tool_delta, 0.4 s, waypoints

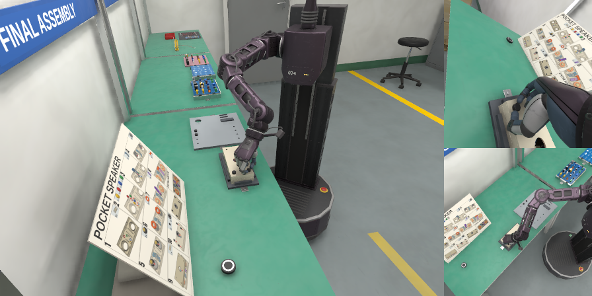R 61 592 724, 0 100 0, -65 0 -76, 9, tips 14 22 91, 15 52 92, 5 36 58, -8 35 51, -18 34 46. Base. Camera 624, -3 56 83, 100 5 0

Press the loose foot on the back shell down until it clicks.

R500500499500500500506t500497499i499506500m500500504r500499503l500499502 B500500500
